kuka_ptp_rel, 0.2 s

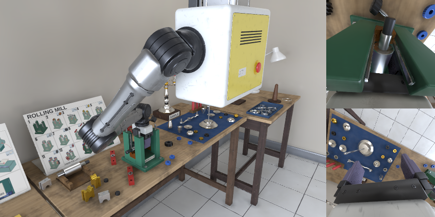R joints -42 121 12 125 96 -71 11, 326 -422 320, -31 -21 -93, -57 82 0, 94. L joints 39 20 -77 99 43 -90 163, 390 27 93, 0 0 -100, -100 0 0, 42. Torso joints 487. Base. Camera -376 710 625, 64 -70 -32, -74 -67 -2

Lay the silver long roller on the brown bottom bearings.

R: PTP_REL {A1 -0.06, A2 0.03, A3 0.04, A4 -0.01, A5 0.00, A6 0.03, A7 0.02}
L: PTP_REL {A1 -2.02, A2 -0.53, A3 1.42, A4 -1.60, A5 -1.86, A6 0.49, A7 -1.78}
L: GRIP(32.3)
